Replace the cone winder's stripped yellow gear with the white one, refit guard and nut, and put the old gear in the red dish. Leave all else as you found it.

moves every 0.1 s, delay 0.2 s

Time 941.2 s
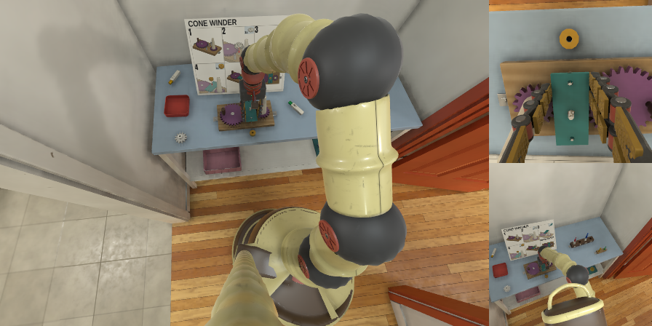C569 R508681376501600500401501489049e532546297

R500483499
R501484499
R501489499
hold
R500498499
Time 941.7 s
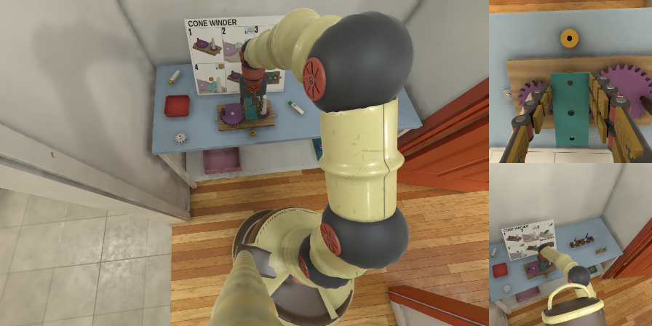C569 R509675376500600500401500489049e533544294

hold
hold
hold
R499482499501500501500
R494467498503500502500
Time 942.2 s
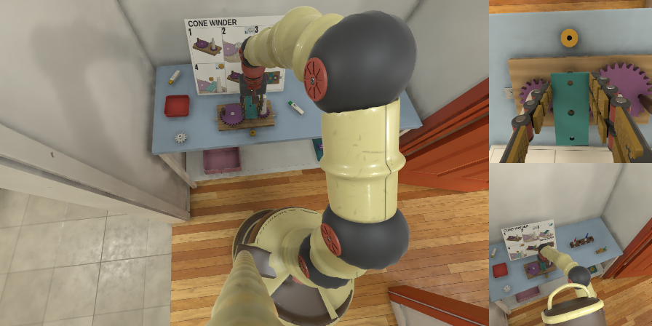C569 R508674376501600500401501489049e533544294

R477467494505500502500
R460480489505500502500
R447492488505500503500
R444496489504500503500
R446498487
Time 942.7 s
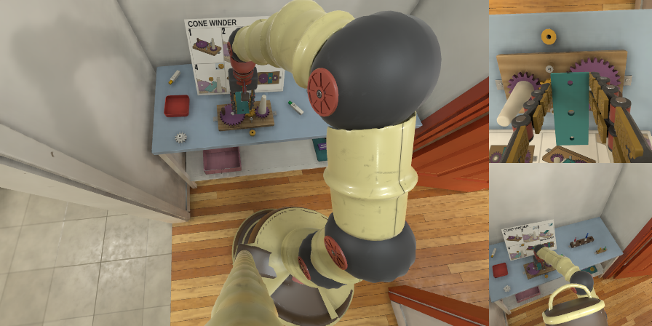C569 R493663373497600508401498489049e530539285

R446498487499500501500
R446499486497500501500
R447503487496500500500
R454516489496500499500
R463531491496499498500
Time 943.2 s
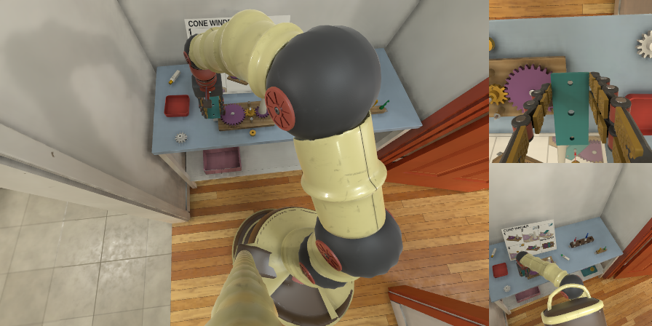C569 R468663368497600507401498489049e520542286

R479544494496499499500
R493549497498500500500
R501542498499500500500
R503531498
R501519499
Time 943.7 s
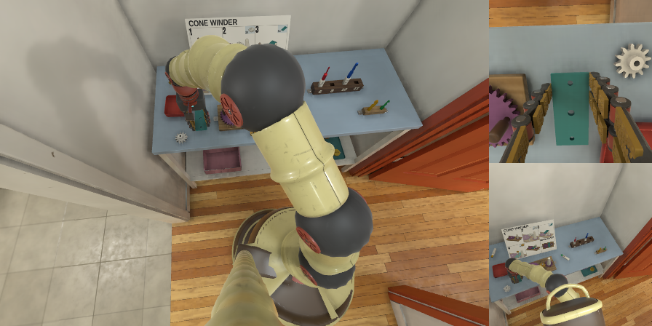C569 R455683365500600500401500489049e507553294

R502514499500500500513
R501507499
hold
hold
hold
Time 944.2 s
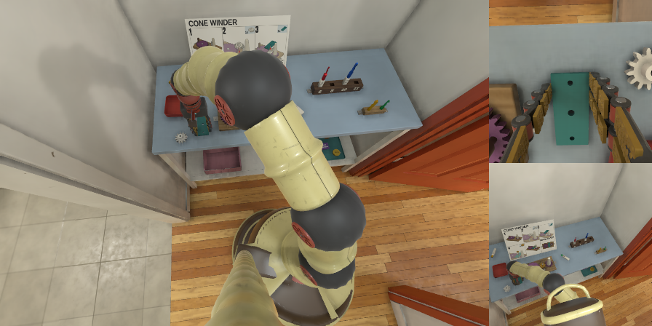C569 R454692365500600500401500488053e504558298

hold
R501499499
hold
hold
R501483499
R501466499501500501500
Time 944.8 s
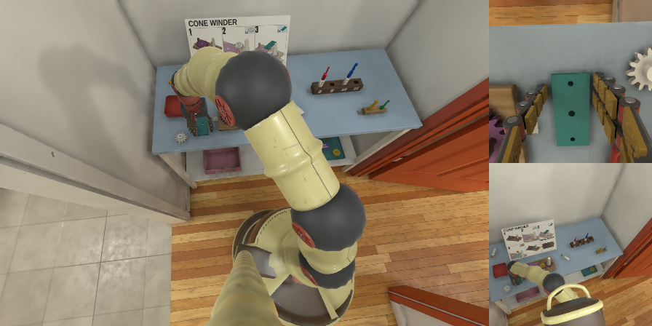C569 R455692365500600500401500488062e504558298

R501450500502500502500
R505446501502501502469
R516449506503501502500
R529458511504500502500
R541474515505500502500
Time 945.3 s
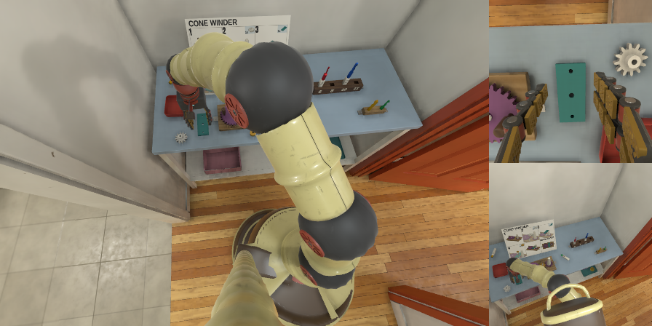C569 R456672365498600503401498489062e512547290

R548487518506500502500
R551496519505500501500
R552497520503500501500
R552498519500500499500
R552498519497500497500
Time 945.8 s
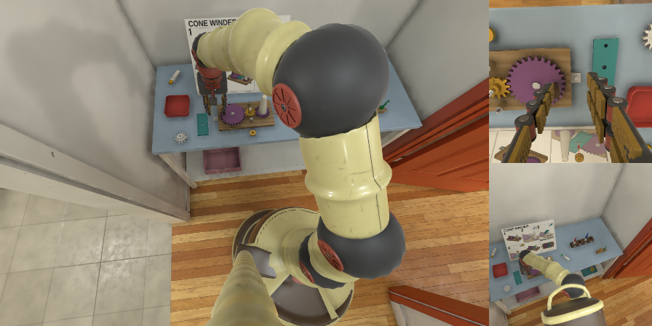C569 R478663374494599511401495489036e526541286

R552499519494500495500
R550500518494500495500
R536508512494500496500
R520515505495500497500
R507513501
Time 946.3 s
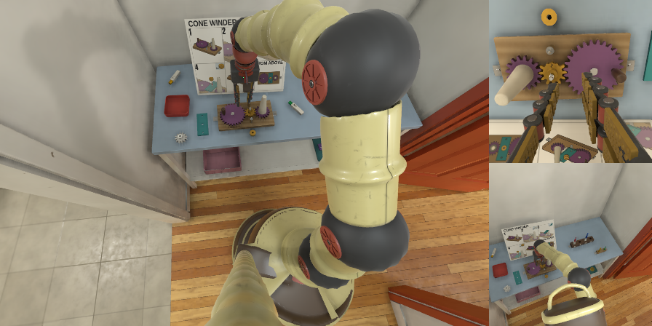C569 R505664384498600503401498489031e533544294

hold
R501498498
hold
R501501499
R501512499
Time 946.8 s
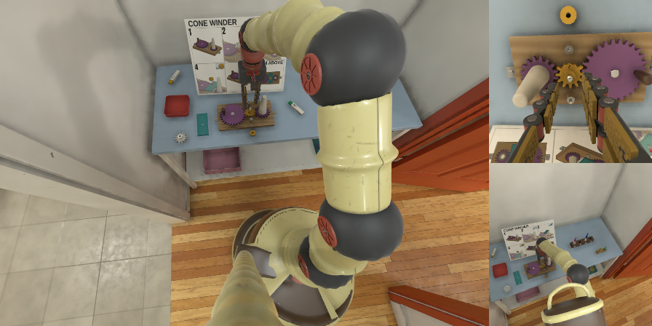C569 R508668385500600500401500489031e533546297

R501524498
R501526498
R501521499
R501517499
R501516498
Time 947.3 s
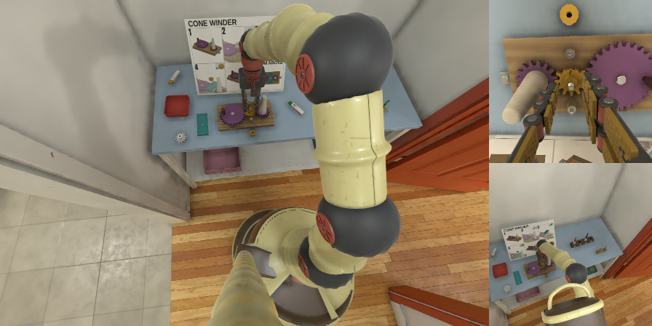C569 R508678384500600500401500489031e532549301

R501509499
hold
hold
R500498499500500500469
hold
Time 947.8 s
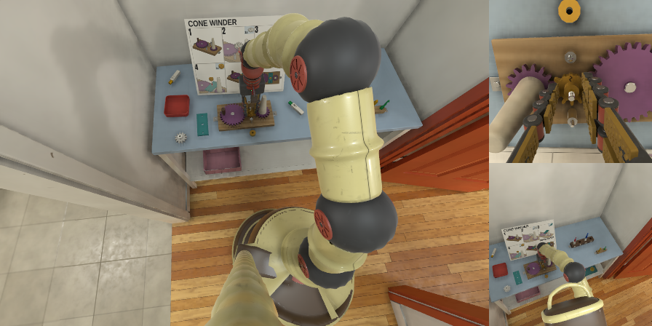C569 R508684384500600500401500489031e531551303

hold
hold
hold
hold
hold
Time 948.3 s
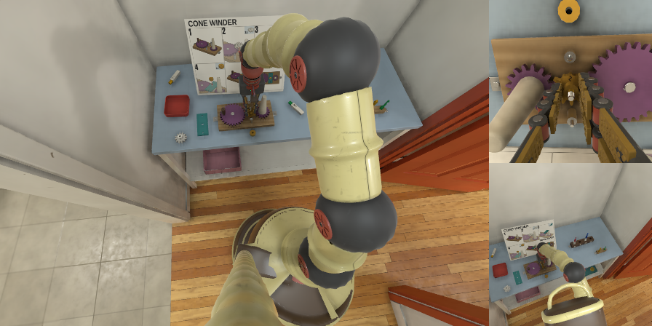C569 R508684384500600499401500489019e531552303

hold
R501497499
R501491499
R501485499
R500481499
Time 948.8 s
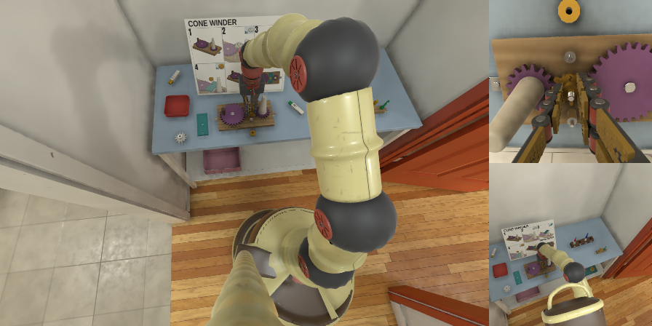C569 R508683384500600499401500489018e531551303

R500482499
R500482499
R501483499
R501481499
R501481499
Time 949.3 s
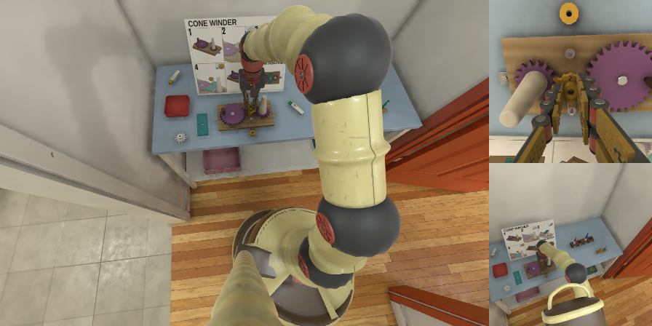C569 R508675384500600500401500489018e532548299

R501487499
hold
hold
hold
R499482499503500501500
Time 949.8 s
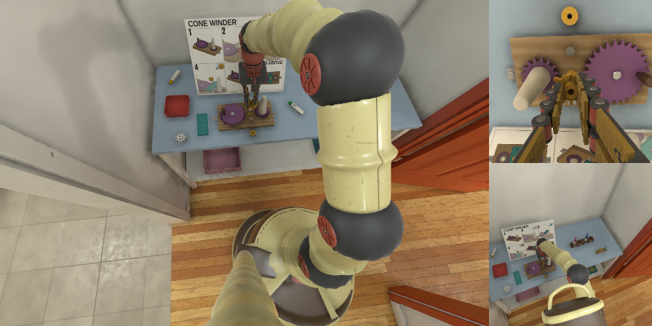C569 R508670384500600500401500489018e532546298

R496468500506500502500
R486466501510498503500
R474478502513495505500
R464489505515493506500
R459495507516492506500e492494489
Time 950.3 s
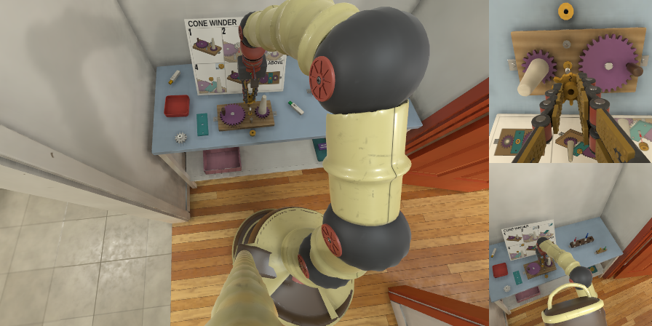C569 R504660385497599510401498487018e533540289

R458498507516492506500e491497491
R458498506516492507500e491499492
R458498505516492507500e491502493
R458496505516492507500e490503496
R457497505516492507500e488505499
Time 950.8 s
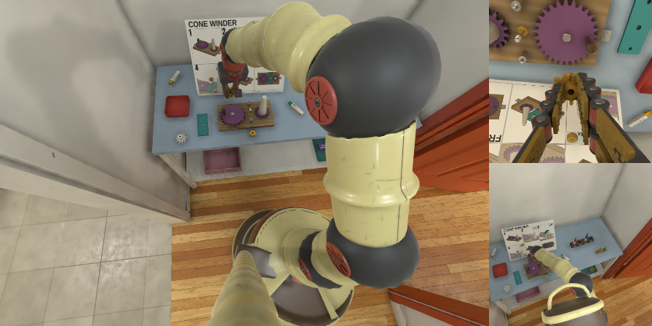C569 R483659389484592536404494472018e529539282

R457498506514492506500e487507504
R458499505504491500500e481511513
R459499504493492494500e475515522
R458499505487492491500e470520528
R458499504486492490500e467524531
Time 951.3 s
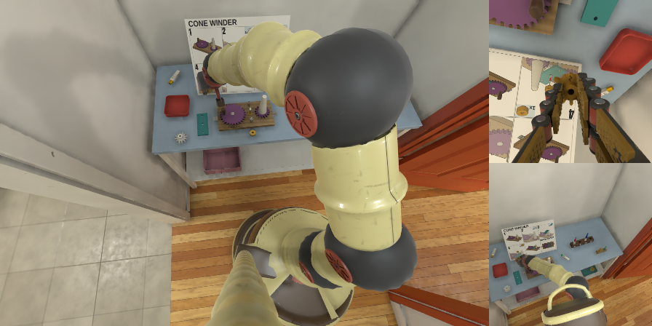C569 R460658393473584548410496457018e521542286

R460499504487492490500
R460498504487492490500
R460499504487492490500
R460500504487493490500
R465505503488493491500
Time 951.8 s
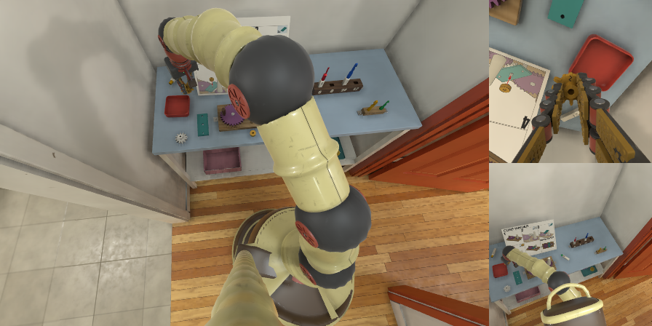C569 R439659396486597521416500445018e504558302

R471512502489494492500
R483520500492497494500
R494524499495499496500
R501516498
hold
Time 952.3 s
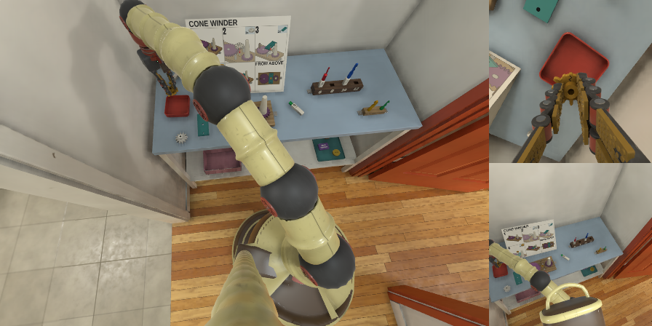C569 R424665397500600501422500438018e490582314

hold
R501499499
R500502499
R499510499
R498521498500500500500
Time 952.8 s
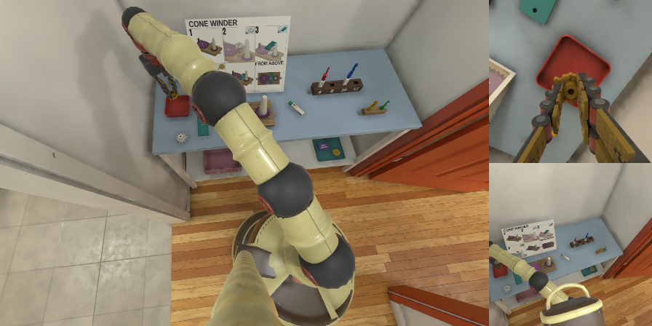C569 R424668397500600500422500438018e489583315

R498530498
R499533499
R500526499
R501518498
R501510498
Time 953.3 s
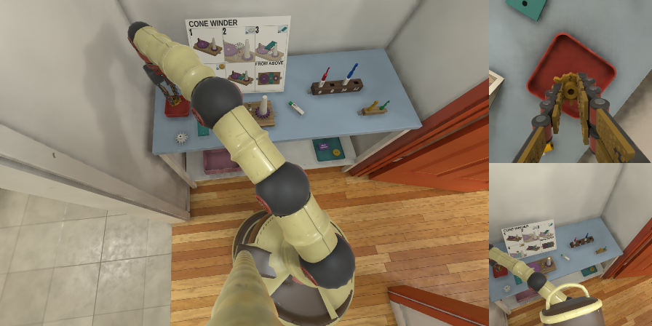C569 R423680397501600500422500438018e487589316

R501509498500500500515
R501505499
hold
hold
hold
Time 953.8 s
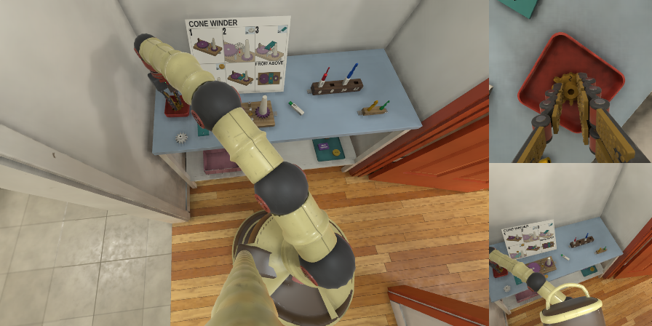C569 R423688397501600500422500438018e486592317

hold
hold
hold
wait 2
R501483498
R501467497500500500512
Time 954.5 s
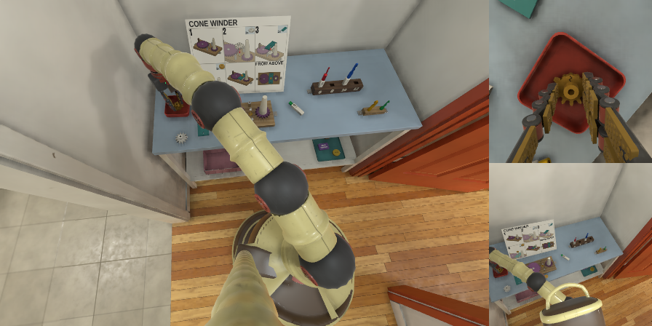C569 R423688397501600500422500438033e486592317

R502454492
R505455482500499500500
R508466468500497500500
R511481455500496500500
R512492448500496500500
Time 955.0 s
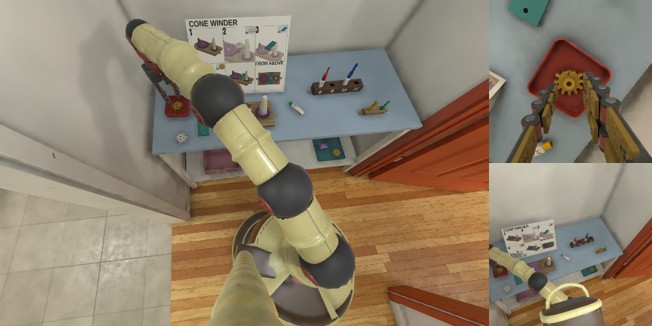C569 R424671392500600500422500437041e490577310

R512496448500496500500
R512498449499496500500
R512498450499496499500e509480475
R511497459499497499500e507486478
R508498468499497500500e504491485
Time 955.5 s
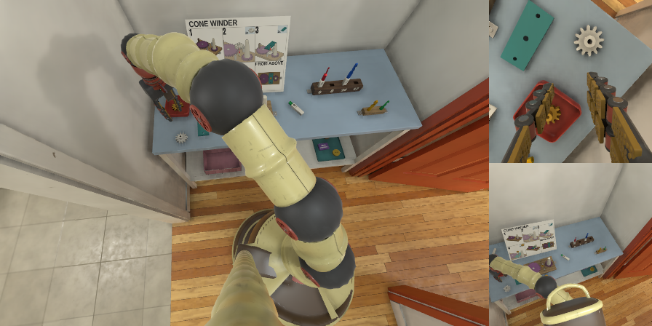C569 R429669369500600501427500432045e496560297

R504498483e500497494
Re496502501
hold
hold
R501511499500500500488
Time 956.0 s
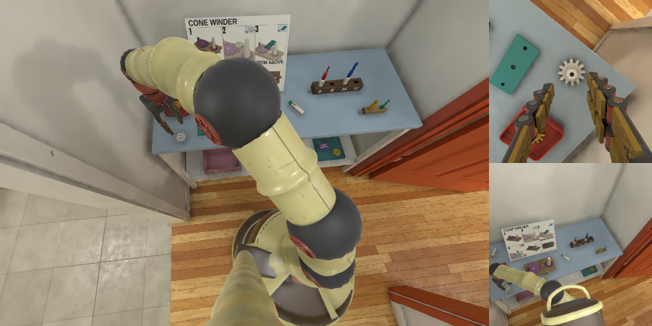C569 R432668356500600500430500429045e499553289

R500524498500499500500
R500531498
R499527499500499500500
R500522499
R500518498
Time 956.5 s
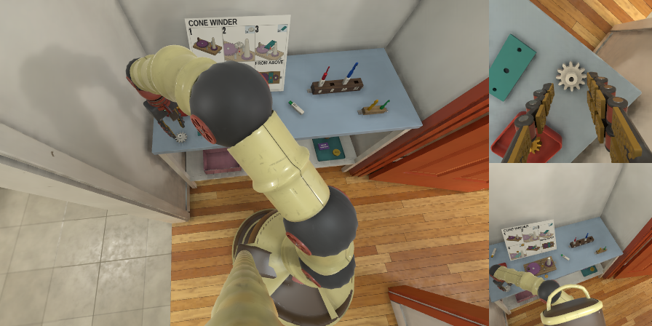C569 R432678356501600499430500428043e496557292

R501516499
R501514499
R501508499
hold
hold
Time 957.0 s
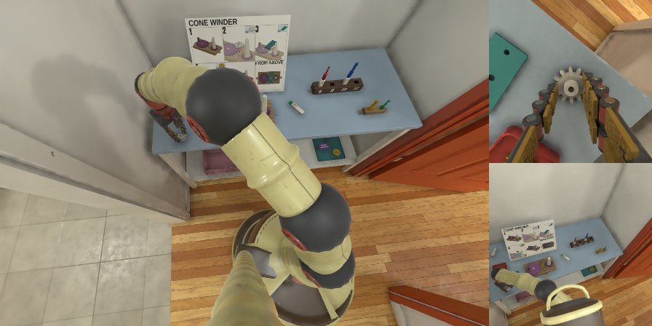C569 R431688356500600499431500428033e494561294

R501498499501500500468
hold
R500498499500500500500
hold
hold
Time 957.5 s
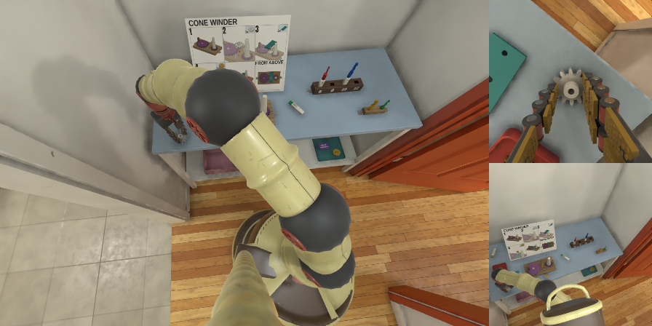C569 R431688356500600500431500428033e494561294

hold
hold
hold
R501498499
hold
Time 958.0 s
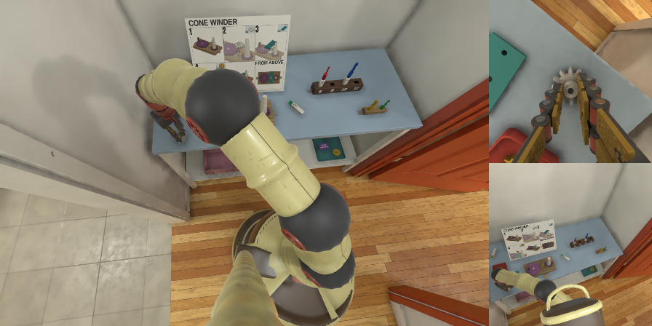C569 R431688356500600500431500428018e494561294

R501496499
R501482499
R501467499
R500460499
R501466499
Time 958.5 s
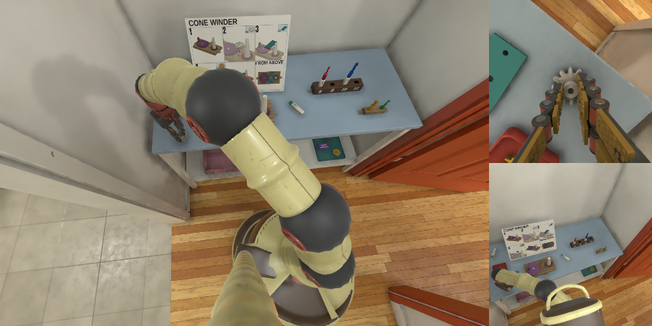C569 R432684356500600500431500428018e496558292

R500480499
hold
R500499499
hold
hold
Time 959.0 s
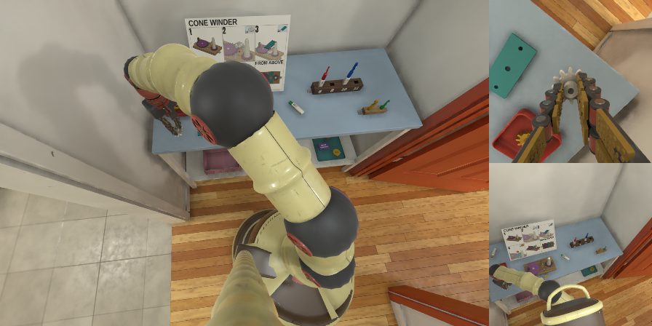C569 R431673356500600500431500428018e497555290

hold
R501481499502500502500
R503465500504500505500
R511458504508502508500
R521467507510505509500
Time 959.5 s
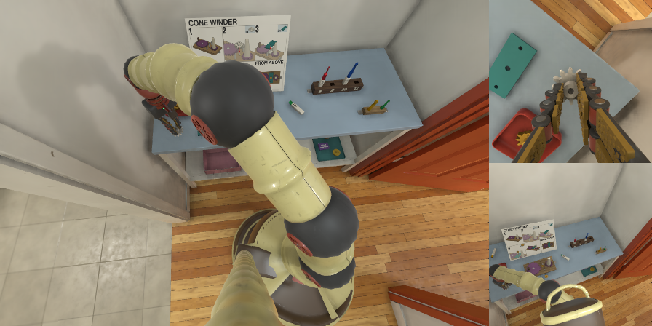C569 R432669356499600502431500428018e501551286

R530480511511508510500
R536491514512509511500
R539497515512510511500
R539497515513510511500
R540497515513510511500
